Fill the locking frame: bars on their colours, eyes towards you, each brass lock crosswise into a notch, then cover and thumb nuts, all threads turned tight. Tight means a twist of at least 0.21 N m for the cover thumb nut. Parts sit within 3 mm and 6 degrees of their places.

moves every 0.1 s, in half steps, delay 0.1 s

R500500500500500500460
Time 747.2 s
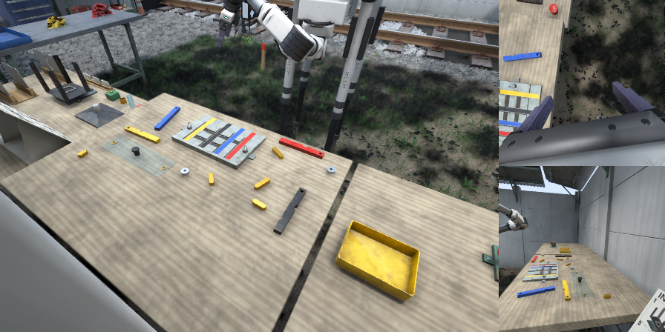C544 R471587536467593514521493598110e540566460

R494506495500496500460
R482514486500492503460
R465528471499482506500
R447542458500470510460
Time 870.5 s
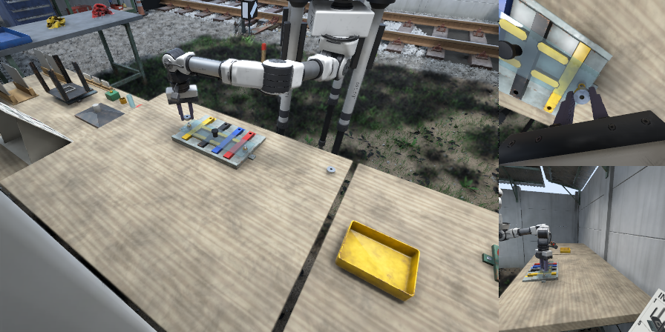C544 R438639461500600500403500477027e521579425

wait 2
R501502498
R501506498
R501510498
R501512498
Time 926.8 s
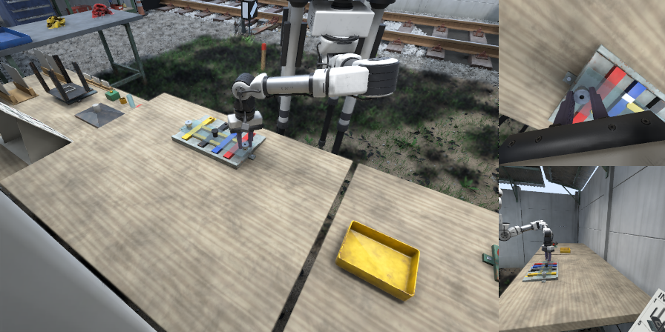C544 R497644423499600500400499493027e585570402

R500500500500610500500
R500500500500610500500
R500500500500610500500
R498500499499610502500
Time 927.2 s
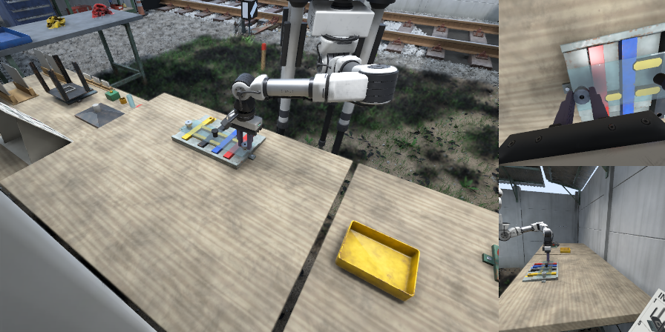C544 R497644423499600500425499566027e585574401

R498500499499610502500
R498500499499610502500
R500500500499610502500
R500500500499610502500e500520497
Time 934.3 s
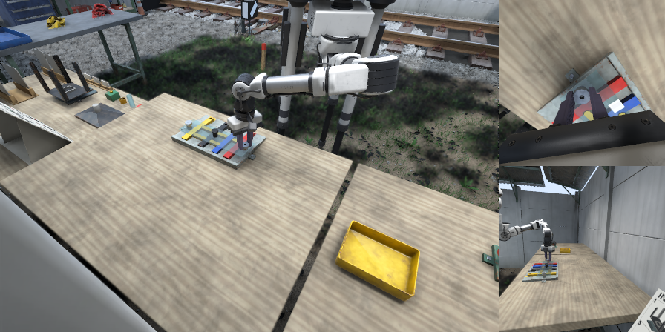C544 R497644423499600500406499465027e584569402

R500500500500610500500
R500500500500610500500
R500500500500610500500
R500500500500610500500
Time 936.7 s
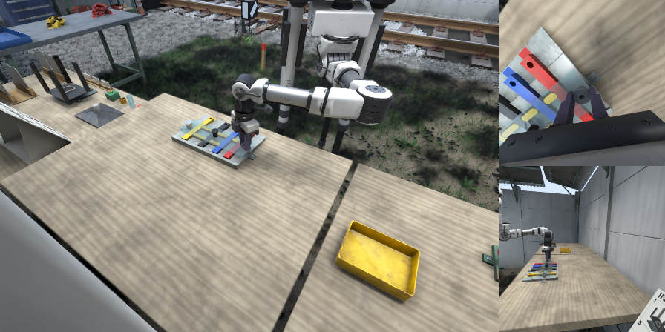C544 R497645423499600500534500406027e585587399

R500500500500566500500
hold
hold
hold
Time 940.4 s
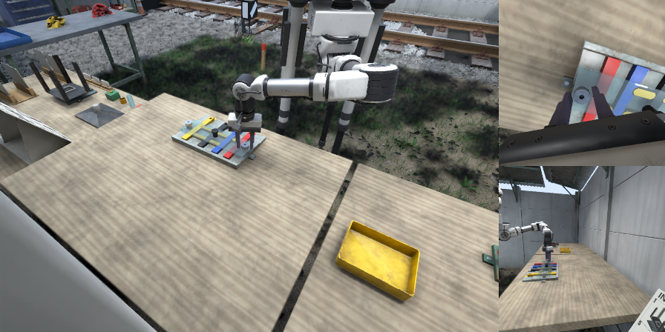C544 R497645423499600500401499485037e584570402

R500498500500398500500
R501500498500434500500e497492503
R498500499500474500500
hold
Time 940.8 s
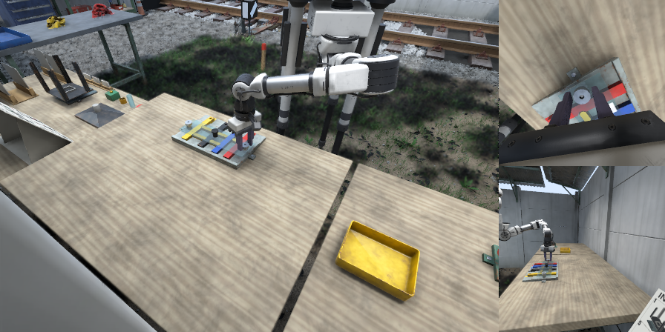C544 R497645423499600500426499433037e584567402

hold
R500500500500502500463
hold
R500500500500502500500
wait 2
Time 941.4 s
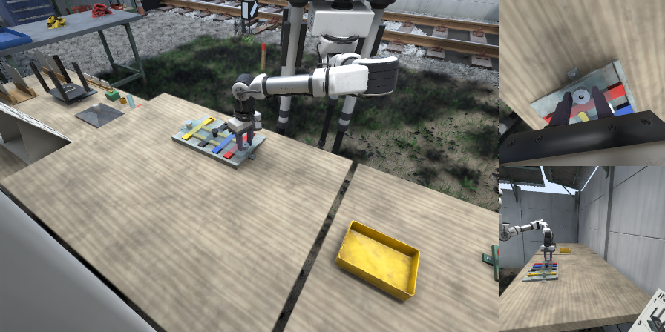C544 R497645423499600500426499433031e584568402

R500500500500508500500
R500500500500542500500
R500500500500580500500
R500500500500602500500
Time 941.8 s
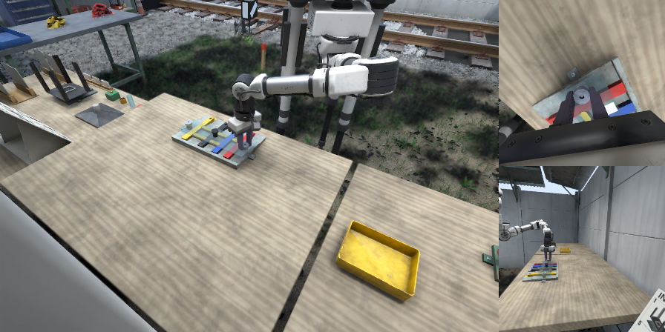C544 R497645423499600500414499449027e584569402

R498500499500608500500
R498500499499610502500
R498500499499610502500
R498500499499610502500
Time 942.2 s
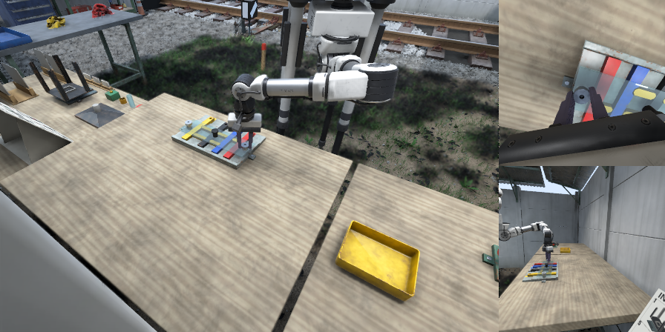C544 R497645423499600500403499524027e585573401

R498500499499610502500
R498500499499610502500
R498500499499610502500
R498500499499610502500
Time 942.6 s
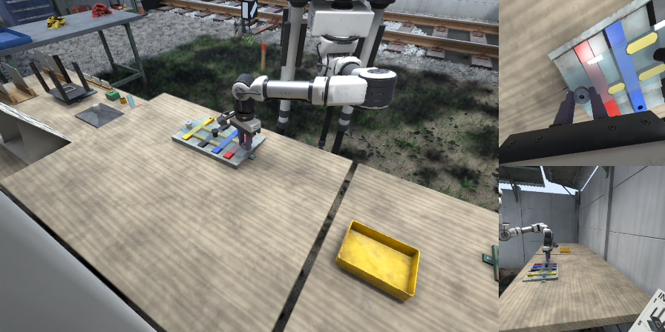C544 R497645423499600500448499585027e585577400

R498500499499610502500e500520497
R498500499499610502500
R497500500499610502500
R497500500499610502500
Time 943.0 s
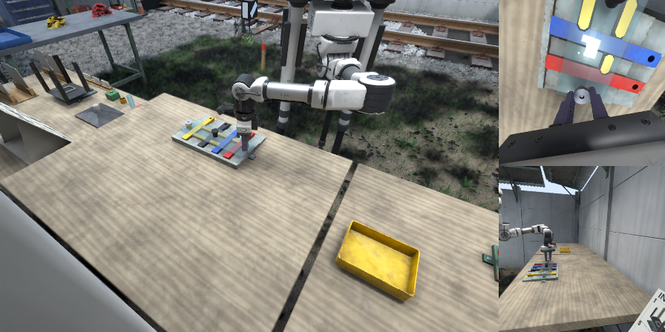C544 R497645423499600500524500597027e585580400

R497500500499610502500
R497500500499610502500
R497500500499610502500
R499500502499610502500
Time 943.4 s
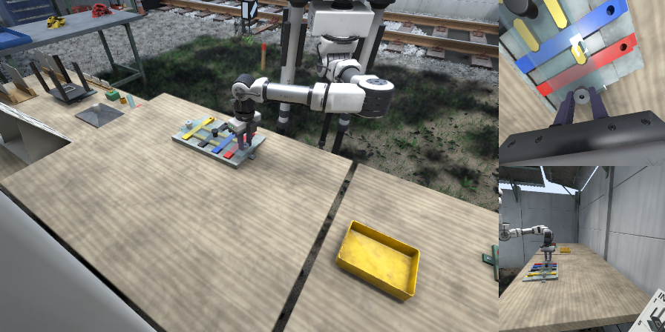C544 R497645423500600500586500552027e585582399

R499500502500610500500
R499500502502610501500e498518499
R499500502502608501500
R499500502500608500500
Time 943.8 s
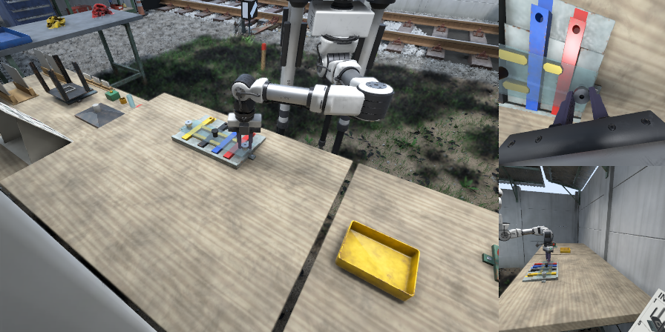C544 R497645423499600500597501476027e585585399

R499500502500610500500
R499500502500610500500
R500500500500610500500
R500500500500610500500
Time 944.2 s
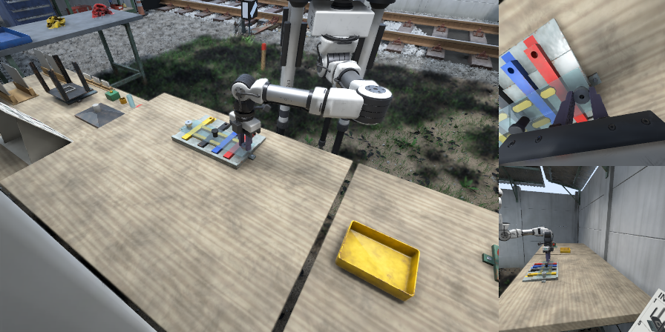C544 R497645423499600500552500415027e585587399

R500500500500602500500
R500500500500566500500
R500500500500526500500
hold
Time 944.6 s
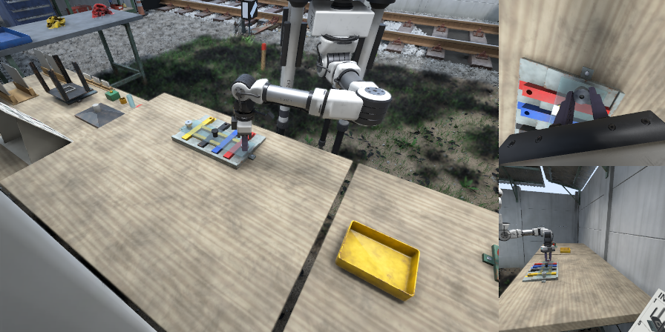C544 R497645423499600500496500400027e585588399

hold
R500500500500500500510
R500500500500498500500
hold
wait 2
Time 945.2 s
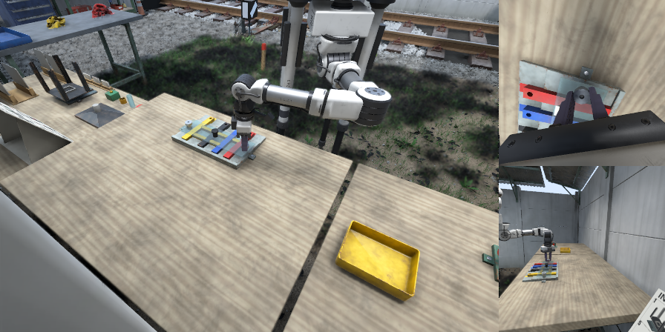C544 R497645423499600500496500400037e585588399

R500500500500492500500
R500500500500456500500
R500500500500420500500e500500500
R500500500500398500500
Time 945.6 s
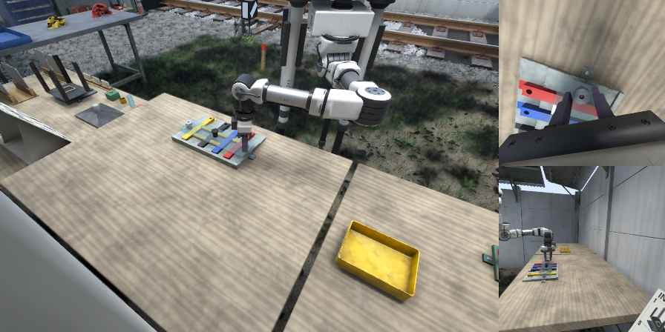C544 R497645423499600500517500401037e585587399

R500500500502392501500
R500500500502390501500
R500500500500390500500
R500500500500390500500
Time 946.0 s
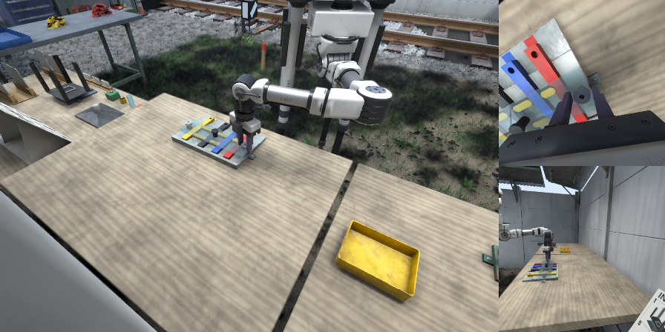C544 R497645423499600500581501441037e585586399

R500500500500392500500e500496500
R500500500501392498500
R500500500501390498500
R500500500500390500500
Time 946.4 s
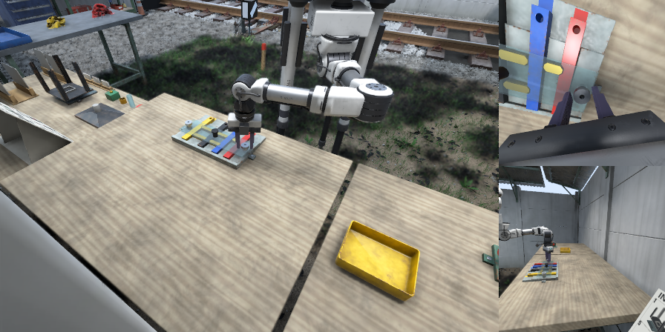C544 R497645423499600500599501515037e585584399

R500500500500390500500
R500500500500390500500
R500500500500390500500
R500500500500392500500
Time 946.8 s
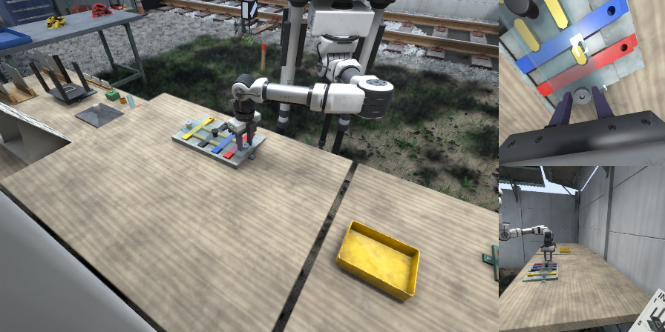C544 R497645423499600500559500581037e585581399

R500500500500392500500
R500500500500390500500e502492501
R500500500500390500500
R500500500500390500500
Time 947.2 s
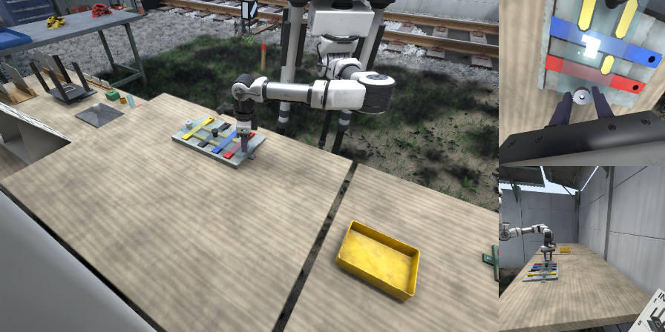C544 R497645423499600500485500599037e585579400

R500498500500390500500
R500500500500390500500
R500500500500392500500
R500500500500392500500e500486503
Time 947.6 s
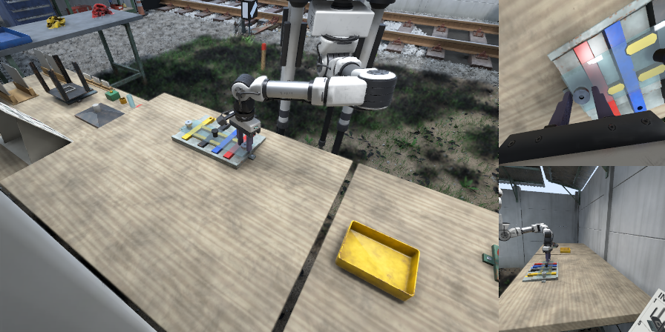C544 R497645423499600500419499559037e585575401

R500500500500398500500
R500500500500434500500
R500500500500474500500
hold
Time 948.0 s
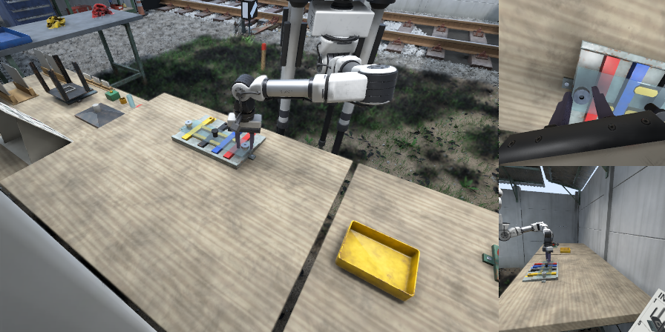C544 R497645423499600500400499505037e584573401

hold
R500500500500502500463
hold
R500500500500502500500
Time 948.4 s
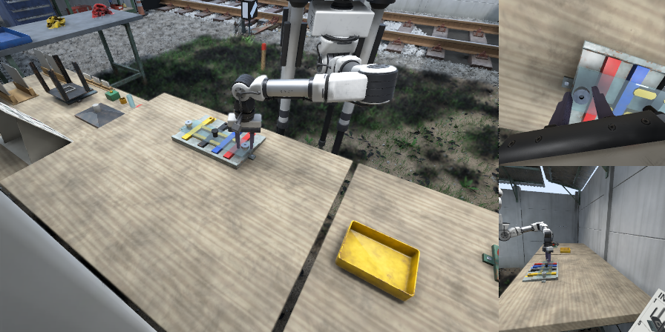C544 R497645423499600500400499505035e584573401

hold
hold
R500500500500508500500
R500500500500544500500
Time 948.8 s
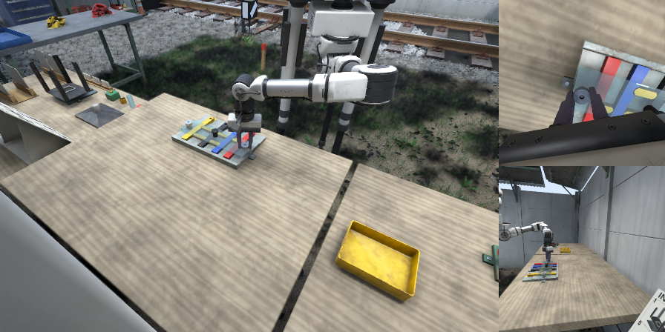C544 R497645423499600500400499508027e584573401

R500500500500582500500
R500500500499602502500
R500500500499608502500
R498500499500610500500
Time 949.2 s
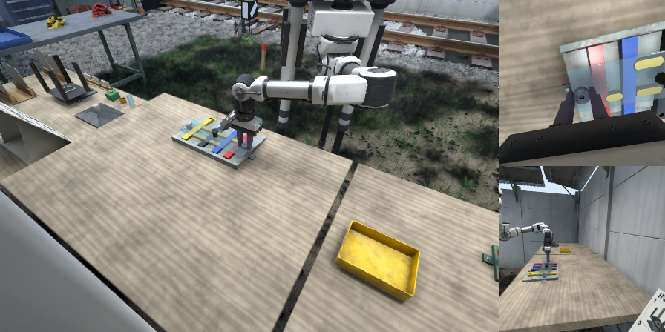C544 R497645423499600500426499567027e585576400

R498500499500610500500
R498500499500610500500
R500500500500610500500
R500500500500610500500
